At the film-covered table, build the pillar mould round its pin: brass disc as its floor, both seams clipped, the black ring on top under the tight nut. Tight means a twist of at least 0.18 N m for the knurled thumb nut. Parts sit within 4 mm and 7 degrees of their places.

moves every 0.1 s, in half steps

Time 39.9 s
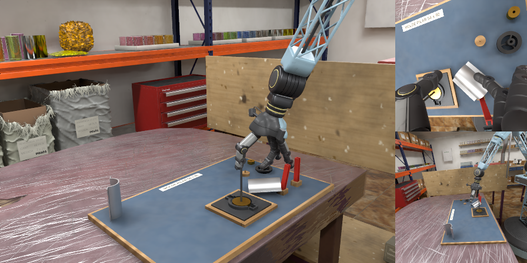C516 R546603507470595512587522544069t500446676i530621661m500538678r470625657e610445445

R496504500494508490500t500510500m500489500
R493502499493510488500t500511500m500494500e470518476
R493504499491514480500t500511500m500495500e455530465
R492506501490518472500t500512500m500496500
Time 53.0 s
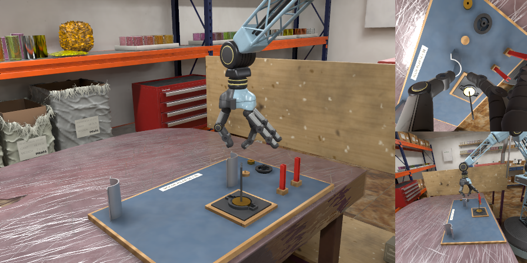C516 R533588516500600500594500465025t500475675i530625657m500523678r470623659e594457438

hold
Rm500501500
Rt500492504m500508503
Rt500475507m500529506
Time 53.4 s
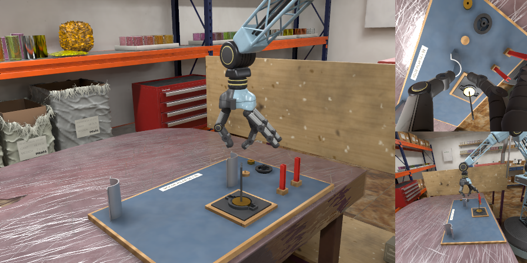C516 R533588516500600500594500465029t500473676i530625657m500525679r470625657e593457438

Rt500450505m500551504
Rt500446499m500553498
Rt500455494m500539494
Rt500476493
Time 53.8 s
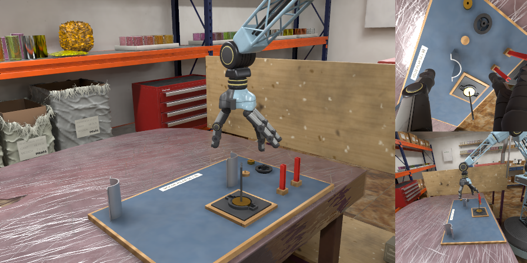C516 R533588516500600500594500465141t500419681i530625657m500583681r470625657e593457438

Rt500488495
hold
Rt500498499m500499499
R498500501503492501500t500503499m500495499
